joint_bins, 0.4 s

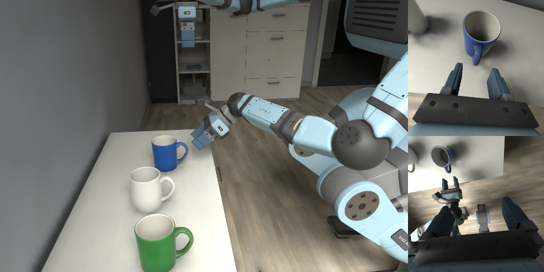R joints 74 34 -71 95 -102 101 -123, 625 -188 377, 0 0 -100, 0 -100 0, 94. L joints 36 6 -71 80 -12 -71 75, 608 -45 92, 76 1 -64, 1 -100 0, 50. Torso joints 69. Camera 647 842 508, -6 -91 -41, -100 7 -2

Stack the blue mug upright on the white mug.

128 128 128 128 128 128 128 255 134 122 127 100 130 149 131 136 128
